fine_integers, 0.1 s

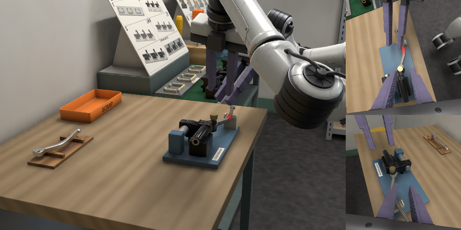R 463 -116 102, 54 52 -67, 70 -72 0, 26. L 476 -9 163, -1 -36 -93, -92 36 -13, 32. Base. Camera 499 969 455, 8 -93 -35, -100 -9 0
46251,-11586,10166,-24260,-9880,-10861,2635,47626,-942,16311,16099,-24092,4428,3235,0,0,0

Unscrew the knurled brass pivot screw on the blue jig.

46262,-11578,10218,-24248,-9872,-10872,2635,48078,-1895,15063,15788,-25590,2794,3235,2,-1,0
